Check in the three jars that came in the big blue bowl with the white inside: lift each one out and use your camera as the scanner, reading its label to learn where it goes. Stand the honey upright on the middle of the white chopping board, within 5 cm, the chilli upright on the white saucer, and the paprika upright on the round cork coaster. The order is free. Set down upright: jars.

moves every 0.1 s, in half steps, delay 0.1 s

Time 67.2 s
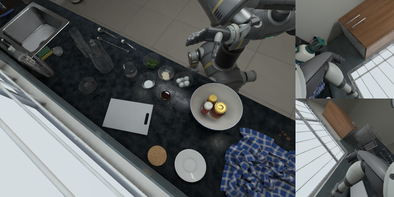C566 R532613344437509423423486562080t513490603i518589604m503590605r489590602l476588586e533599423 L609608325417483447446499584080t513510603i518411604m503410605r489410602l476412586e708626354

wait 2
Ri501500500r500491501l500498501
Rm501500500r500464495l502480506
Ri502500500m502500500r502446473l505455497
Rr502456456l506448473
Rl504466460
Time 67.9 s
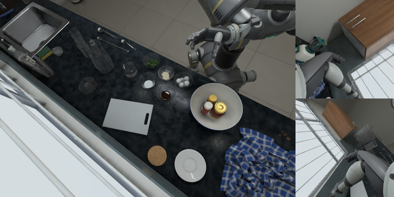C566 R532613344437509423423486562080t513490603i519589604m504590605r489566602l477576590e533599423 L609608325417483447446499584080t513510603i518411604m503410605r489410602l476412586e708626354

hold
Rl500500488
Rr500500498l501500498
R499494504r500500498l501500498 L499492504e498504499
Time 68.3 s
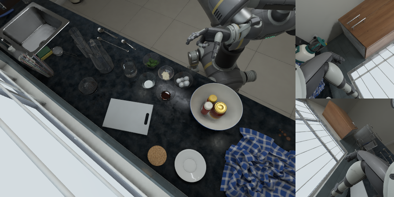C566 R532613344437509423423486562080t513489603i520589604m505590605r491533559l482532553e533599423 L609608325417483447446499584080t513510603i518411604m503410605r489410602l476412586e708626354

R498478511498500500500e498480511 L498474511498500500500e495504503
R497460515496500499500r500500498e501458514 L497456515496500499500e493496514
R499446513l500500499e505442511 L497444515e495488522
R499442506e508438508 L500440508e495486524
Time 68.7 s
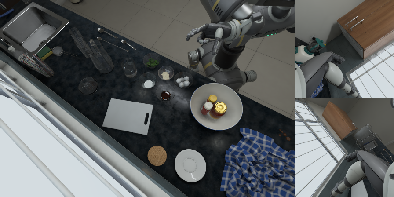C566 R531608346437507423423487562080t513489603i520589604m505590605r491533557l483532551e533595426 L609603327417482447446500584080t513510603i518411604m503410605r489410602l476412586e707626355

R500454498500500500500r500501499e507440503 L501454498500500500500e498486525
R501462494e507442496 L500464492e500486525
R501464496e507444496 L501466494e500486525
R501462496502500500500e509444496 L503464493502500501500e497488523
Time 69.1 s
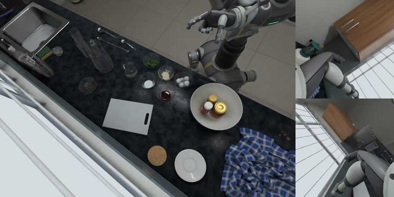C566 R531597347437507423423487562080t513489603i520589604m505590605r491534556l482532550e534581427 L609592328417482447446501584080t513510603i518411604m503410605r489410602l476412586e706622360

R502468491502500501500e507446488 L502470491e497496521
R503480487504500501500e506450480 L503484487502500500500e496504519
R503496485e502472481 L503500485504500499500e496516507
hold
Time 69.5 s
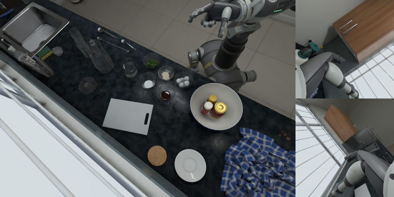C566 R532590345436508423423486562080t513489603i520589604m505590605r492534556l482532550e536570425 L609585327417482447446500584080t513510603i518411604m503410605r489410602l476412586e705621365

hold
hold
L497496507498500500500
R501500504t500502501i500496501m500498500 L499498504
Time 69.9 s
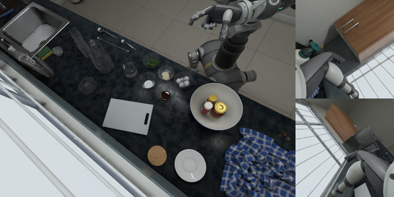C566 R532591344437509423423486562080t513489603i520589604m505590605r492534556l482532550e536569423 L610586325417483447446498584080t513510603i518411604m503410605r489410602l476412586e705623365

R505520495504498499500t500505501i500492501m500495500
R512540491505494497500t500508501i500490501m500492500
R518558490509492494500t500510501i500489500m500490500
R524572488512490491500t500511500i500490500m500489500
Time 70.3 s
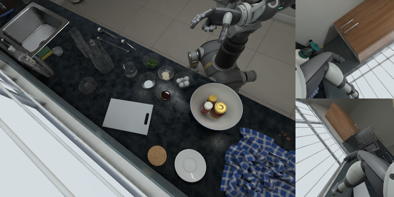C566 R533595343438511422422485560076t513494604i520581606m505585605r492534556l482532550e536569421 L610586325417483447446499584080t513510603i518411604m503410605r489410602l476412586e705623365

R527584485516488488500t500510500i500496500m500489500
R527590483520486487500t500504500i500497500m500495500
R529592483521484485500t500503500m500496500
R529592485521482485500t500508500i500495500m500497500r500500499l500501499
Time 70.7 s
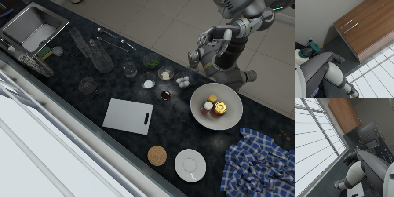C566 R539613340446525419416485552054t513506605i520573606m505573605r492534556l482532550e534572411 L610586325417483447446499584080t513510603i518411604m503410605r489410602l476412586e705623365

R529592485521482485500t500501500i500499500m500499500l500501500
R527592483523482482500t500504500i500498500m500497500
R526590482523482482500t500498500i500501500m500501500
R528590481523482484500i500501500
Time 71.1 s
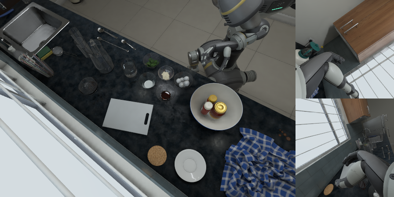C566 R546634336461543419408489538048t513509605i520570605m505571605r492534555l482533550e533576400 L610586325417483447446499584080t513510603i518411604m503410605r489410602l476412586e705623365

R529592483521482485500
R529592483521482485500
R527592483520484487500t500499500e484558440
R527592485518486488500e486562440
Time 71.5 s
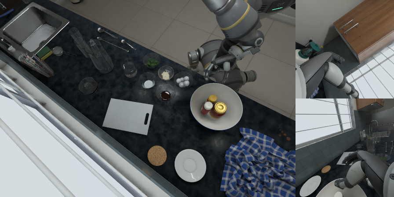C566 R552654333478560423403494524050t513508605i520571605m505571605r492534555l482533550e532583388 L610586325417483447446499584080t513510603i518411604m503410605r489410602l476412586e705623365

R525588492514490489500e503548444
R523578501509492494500
R517560512
R510542518501498498500
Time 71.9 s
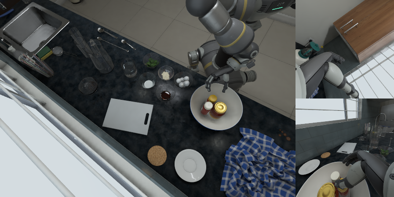C566 R558674331488569428401499516051t513508605i520571605m505571605r492534555l482533550e533594375 L609586325417483447446499584080t513510603i518411604m503410605r489410602l476412586e705622365

R505522513
R501506506
hold
hold
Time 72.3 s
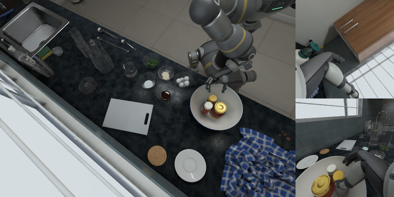C566 R560680334490569429401500515051t513508605i520571605m505571605r492534555l482533550e535597371 L609586325417483447446499584080t513510603i518411604m503410605r489410602l476412586e705623365

R496512491e486522495
R492526481e483542488
R489536478e490540484
R491538479t500501500i500499500m500498500
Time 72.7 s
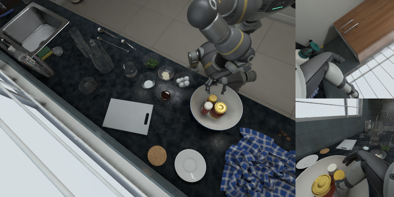C566 R559681332489569429401500515051t513508605i520571605m505571605r492534555l482533550e532601370 L610586325417483447446499584080t513510603i518411604m503410605r489410602l476412586e705622366

R496534484t500505500i500495500m500495500
R500524490t500508500i500492500m500491500
R498514499t500511500i500489500m500490500
Rt500511500i500489500m500489500
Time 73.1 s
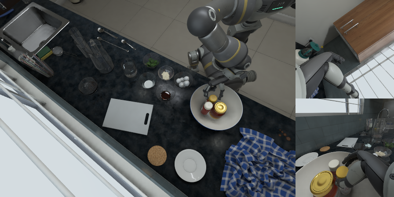C566 R558689328489569429401500515042t513511605i520567606m505567605r492534555l482533550e533606366 L610586325417483447446499584080t513510603i518411604m503410605r489410602l476412586e705623365

Rt500504500i500497500m500498500
Rt500505499m500499499
Rt501512497i499496498m500497498r500500498l500500498
Rt501516496i499493498m500493497
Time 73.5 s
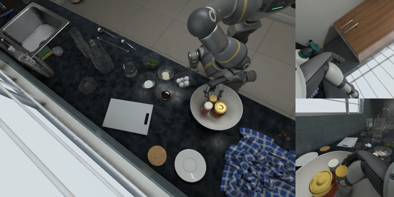C566 R558690328489569429401500515035t513514605i520562606m505562606r492534555l482533550e533606366 L610586325417483447446499584080t513510603i518411604m503410605r489410602l476412586e705622365

Rm500493498r500500497l501500498
Rt501515497i499491499m500492498l501500498
Rr500500498
Rr500500498l500500498
R500498500
R500484502r500500498l500500498
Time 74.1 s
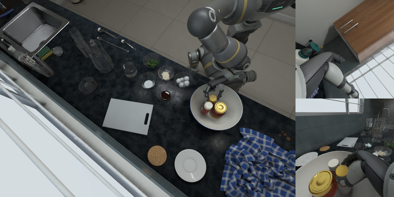C566 R558690328489569429401500515033t513516604i520562606m505562605r492534551l482533547e533606366 L609586325417483447446499584080t513510603i518411604m503410605r489410602l476412586e705622365

R501466504
R501444506500502500500t501516497r500501498l500501498
R502430508500504500500
R501416506500510500500
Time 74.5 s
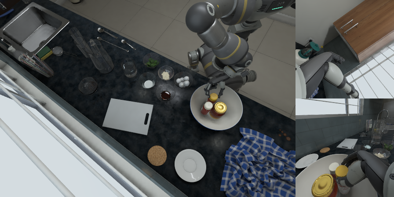C566 R558683329489569429401500515033t512516604i520562606m505561605r492534549l482534545e532602370 L609586325417483447446499584080t513510603i518411604m503410605r489410602l476412586e705622365

R500408502500514500500i499491498r500501499l500501499 L500500500
R496404493500514502500t502515496i499493498m500490497
R490406482500514500500e490470543
R483418473500512500500
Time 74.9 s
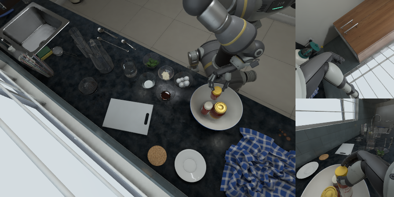C566 R557664329483569430403500524030t512518604i520559605m505561605r492535548l482535543e529593380 L610586325417483447446499584080t513510603i518411604m503410605r489410602l476412586e705622365

R480432466500510500500t502515497r500501499
R483446469498508500500
R489460478498506500500
R493478487
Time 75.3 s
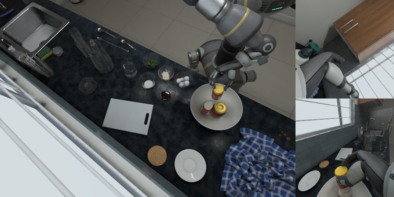C566 R553649323478570432405500531029t513517604i520558605m505561605r492536547l482535543e528589386 L609586325417483447446499584080t513510603i518411604m503410605r489410602l476412586e705623365

hold
hold
hold
hold
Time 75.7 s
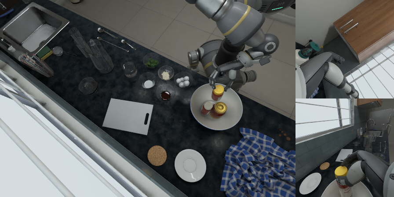C566 R552646321477569432405500533029t513517604i520558605m505561605r492536547l482535543e528588387 L609586325417483447446499584080t513510603i518411604m503410605r489410602l476412586e705623365

hold
R485506487
R467510471500498500500
R449516456
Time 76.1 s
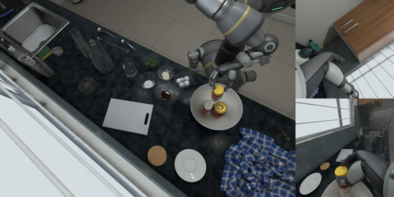C566 R551646320477569432405500532029t513517604i520558605m505561605r492536547l482535543e528589387 L610586325417483447446499584080t513510603i518411604m503410605r489410602l476412586e705623365

R439520449500496500500
R431522440
R423522434500494500500t500516497
R420524430500494500500e478538493
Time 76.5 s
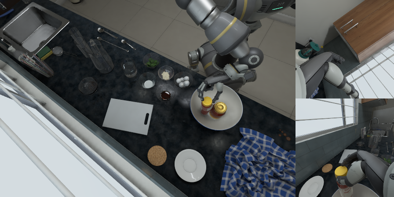C566 R539651309478569431405500530029t513517604i520558605m505561605r492536547l482535543e523594387 L609586325417483447446499584080t513510603i518411604m503410605r489410602l476412586e705623365

R421526432500494500500
R421524432498494500500
R420522430498494500500
R420524430500494500500
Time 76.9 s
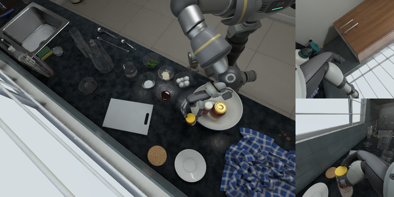C566 R521656294481570431403500526029t513517605i520558605m505561605r492536547l482535543e519601385 L609586325417483447446499584080t513510603i518411604m503410605r489410602l476412586e705623365

R421524432500494500500
R421524432498494500500
R422524430498494500500
R424528431500494500500
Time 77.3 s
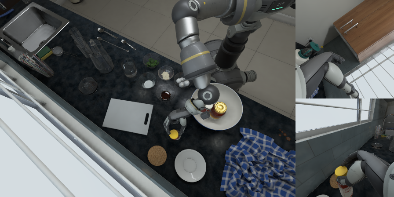C566 R504662279484570430402500522029t512517605i520558605m505561605r492536547l482535543e521607378 L609586325417483447446499584080t513510603i518411604m503410605r489410602l476412586e705623365

R427538435
R438556445498496499500
R453574456
R471578472
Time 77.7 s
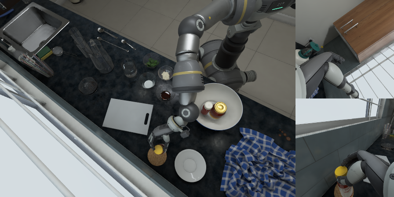C566 R488670266487570429402500519029t512517605i520558605m505561605r492536547l482535543e527617367 L609586325417483447446499584080t513510603i518411604m503410605r489410602l476412586e705623365

R488574484
R497558495500500500500
R500544500
R502528500
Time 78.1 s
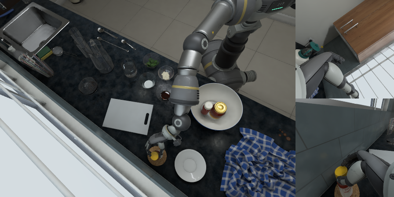C566 R484685262487569429402500518029t512517605i520558605m505561605r492536547l482535543e531629360 L609586325417483447446499584080t513510603i518411604m503410605r489410602l476412586e705623365

R502516500
hold
hold
hold
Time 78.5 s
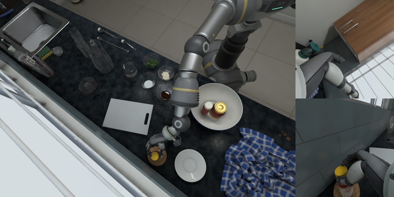C566 R484689262487569429402500518029t513518605i520558605m505561605r492536547l482535543e532631359 L610586326417483447446499584080t513510603i518411604m503410605r489410602l476412586e705623365

R501508498t501512497i499495499m500493498
Rt500504500i500498500m500498500
Rt499500500i500501500m500501500
Rt499499500
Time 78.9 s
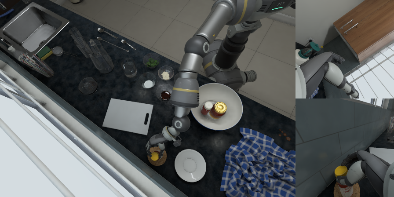C566 R484689261487569429402500518031t514517605i520559605m506562605r492536547l482535543e532632359 L610586326417483447446499584080t513510603i518411604m503410605r489410602l476412586e705623365

R500506500t499499500i499501500
Rt499499500i499501500m500500499
Rt500497500i499504500m500502500
Rt500494500i499509500m500506500r500500501l500499502
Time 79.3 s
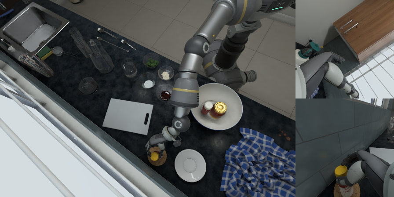C566 R483690261487569429402500518033t513516605i520560605m506564605r492536547l482535543e532632359 L610586325417483447446499584080t513510603i518411604m503410605r489410602l476412586e705623365

Rt500491500i499513500m500510500r500497503l500498503
Rt500491500i499515500m499512500r500498505l501498505
Ri499512499m499509499r500499503l500500503
Ri499508499m500505499r500500502l500500503
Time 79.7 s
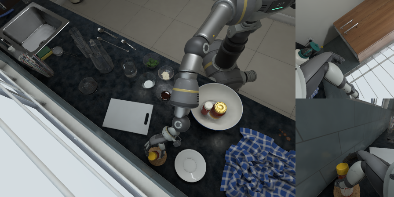C566 R484690261487569429402500518053t513508605i520572605m505575605r492534550l482533546e532632359 L609586325417483447446499584080t513510603i518411604m503410605r489410602l476412586e705623365

R500496502r500500502
R502478510i500497500m500497500l501499502e483480516
R505456521i501494501m500495501r500500502l501500501
R515438538t500501500i501494501m500494501r500500502
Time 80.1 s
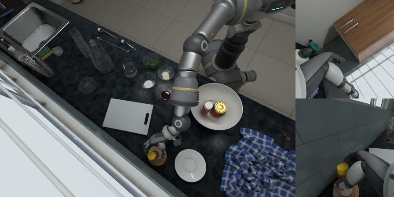C566 R484688262487570429402500518062t513505605i519579604m505579604r492534553l482533549e531630360 L609586325417483447446499584080t513510603i518411604m503410605r489410602l476412586e705623365

R529436553500496500500l500500501
R546450563500482500500r500500502
R559470566500470500500i500498500m500498500e428470595
R564486563500464500500t500499500i500499500m500499500
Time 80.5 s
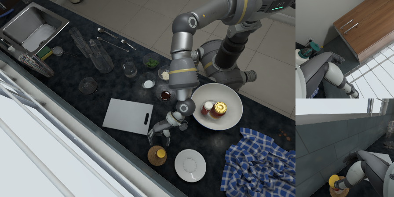C566 R490676273491569428401500513055t513505605i520574605m505573605r492534555l482533550e520616374 L610586325417483447446499584080t513510603i518411604m503410605r489410602l476412586e705623365

R563494557502462500500t500505500i500497500m500497500r500500499l500500499
R559498552502460500500t499500500i500499500m500499500r499500500l501500500
R554498547500462500500
R541498536500470500500t500505500i500496500m500497500r500500499l500500499e460572567
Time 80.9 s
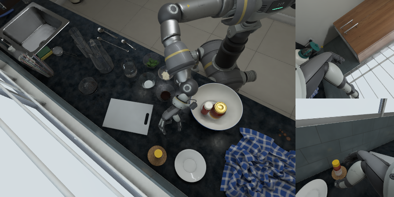C566 R505674287513570429402500481051t513507605i520571605m505571605r492534555l482533550e507619393 L610586325417483447446499584080t513510603i518411604m503410605r489410602l476412586e705623365

R529498526500478500500t500501500i499500500m501500500r501500500l499500500e468608557
R527500520500480498500i500501500l499500500e482656547
R532500523500478498500i500502500m500501500r500500501l500500501e502676534
R544498531500470500500l501500500e512636534
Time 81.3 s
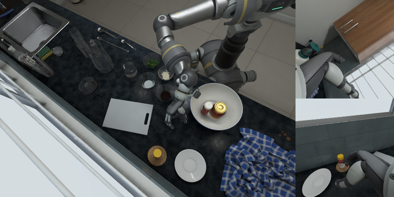C566 R512673293524569432406500467049t513509605i520570605m506570605r492534555l481533550e500642406 L610586325417483447446499584080t513510603i518411604m503410605r489410602l476412586e705623365

R543498543500464502500
R548496548500462500500
R550498548500462500500
R554498545500462500500
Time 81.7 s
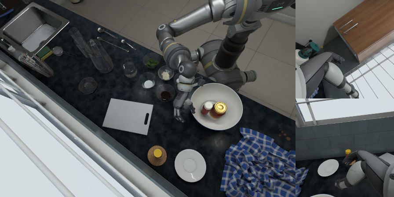C566 R524672303542569442419500441050t513508605i520571605m505571605r492534556l482533550e502664414 L609586326417483447446499584080t513510603i518411604m503410605r489410602l476412586e705622365

R556498548500462500500
R562496553500462500500
R565500557500466500500
R564512553500478500500
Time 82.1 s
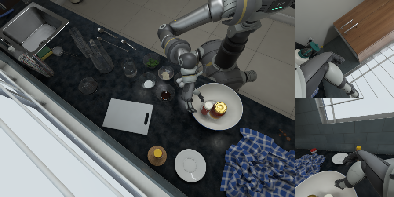C566 R537672314556569455438499421050t513508605i520571605m505571605r492534556l482533550e504671422 L609586326417483447446499584080t513510603i518411604m503410605r489410602l476412586e705623365

R553522543502494500500
R535526527502512500500
R517526512500524500500
R507522504500524500500
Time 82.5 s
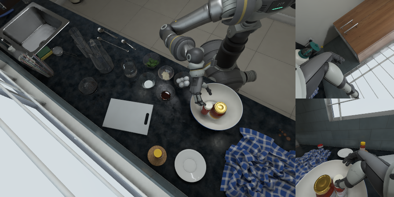C566 R547676322556570456438500421050t513508605i520571605m505571605r492534556l482533550e506676427 L609586325417483447446499584080t513510603i518411604m503410605r489410602l476412586e705623365

R505516503500518498500
hold
R500504500500502500500
hold
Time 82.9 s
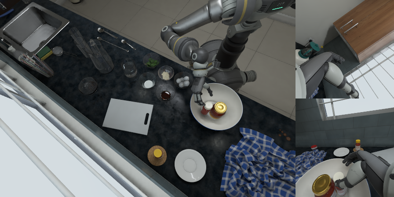C566 R547679323552569449430500429050t513508605i520571605m505571605r492534556l482533550e508679428 L609586325417483447446499584080t513510603i518411604m503410605r489410602l476412586e705623365

hold
R507512494
R514528489
R515538486
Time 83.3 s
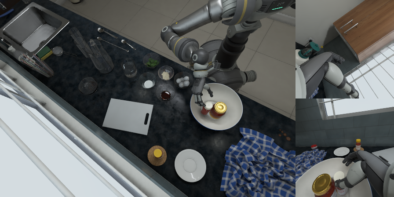C566 R548681322551569450430500429050t513508605i520571605m505571605r492534556l482533550e508680427 L609586325417483447446499584080t513510603i518411604m503410605r489410602l476412586e705623365

R515540486i500498500m500498500
R512534491t500504500i500495500m500495500
R507526494t500507500i500492500m500491500
R501516498t500510500i500490500m500490500
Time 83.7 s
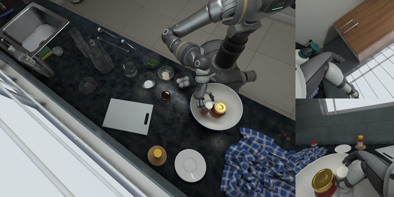C566 R551689319551569450430500428046t513509605i520568605m505568605r492534556l482533550e509682426 L609586325417483447446499584080t513510603i518411604m503410605r489410602l476412586e705623365

R500506500t500510500i500489500m500489500
Rt500504500i500495500m500499500
Rt500504499i500499500m500498499
Rt501511498i499498499m500496498r500500498l500500499
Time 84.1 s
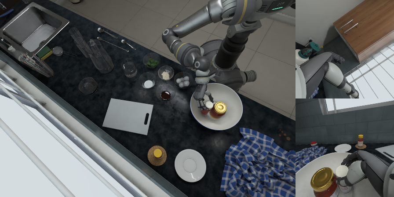C566 R551690319551569449430500429035t513513605i520561606m505562606r492534556l482533550e510683426 L609586325417483447446499584080t513510603i518411604m503410605r489410602l476412586e705623365

Rt501516496i499494498m500492497l500500498
Rt501516496i499492498r500500497
Rt501516496i499491498m499490497l501500498
Rt501516497r500500498l501500498
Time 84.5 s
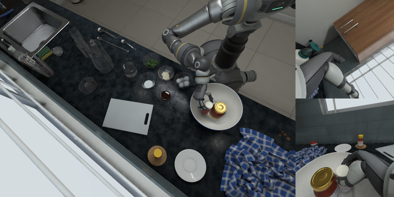C566 R551690319551569450430500429033t513515604i520561605m506562605r492534554l482533548e510683426 L609586325417483447446499584080t513510603i518411604m503410605r489410602l476412586e705623365

Rr500500498
R500496500r500500498l500500498
R498482500
R496464501r500500498l500500498
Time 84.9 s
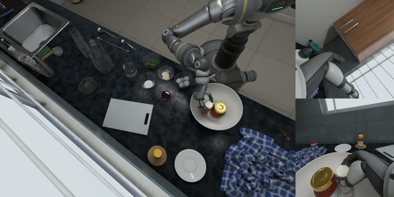C566 R551690319551569450430500429033t512515604i520560605m505562605r492533551l483533546e510682426 L609586325417483447446499584080t513510603i518411604m503410605r489410602l476412586e705623365

R494444501500502500500
R494426501500506500500
R494412501500510500500t502517497r500501498l500501499
R499404502500514500500
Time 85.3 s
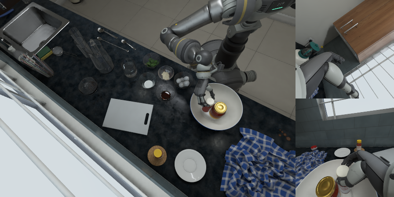C566 R550676319550569448428500431033t512515604i520560605m505561605r492533549l482533544e507678423 L609586325417483447446499584080t513510603i518411604m503410605r489410602l476412586e705623365

R502406501500516500500
R506416501500514500500
R508434498500512500500r499501499l500501499
R508452498500510500500
